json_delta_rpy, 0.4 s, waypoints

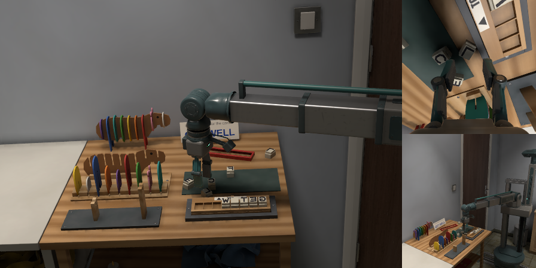R 770 -306 69, 0 0 -100, 48 88 0, 44. Camera 765 1056 891, 0 -89 -45, -100 4 -7

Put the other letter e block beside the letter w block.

{"arm": {"position": {"x": 42.4, "y": -60.6, "z": 2.0}, "rotation": {"roll": 0.1, "pitch": 0.1, "yaw": -18.1}}}
